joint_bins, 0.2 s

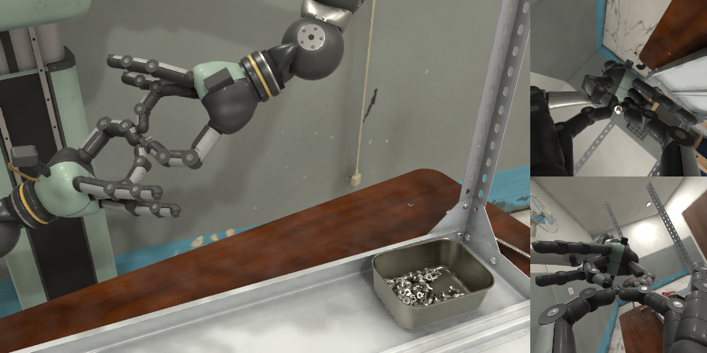R joints 45 37 -109 106 49 28 160, 408 81 984, 27 86 43, 94 -14 -32, 3, tips 0 -13 125, 23 96 135, 0 8 126, -23 96 135. L joints 75 62 -89 113 -41 42 -5, 409 80 988, -28 -86 -42, 81 2 -58, 14, tips 0 16 133, 23 -99 132, 0 -16 136, -23 -102 129. Torso joints 726. Camera 990 -105 1313, -72 44 -54, 53 85 0

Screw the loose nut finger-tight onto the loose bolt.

128 128 128 128 128 128 128 66 128 126 129 128 129 127 128 131 129 128 130 127 128 128 128 128 128 128 128 0 128 128 128 128 128 128 128 128 128 128 128 128 128
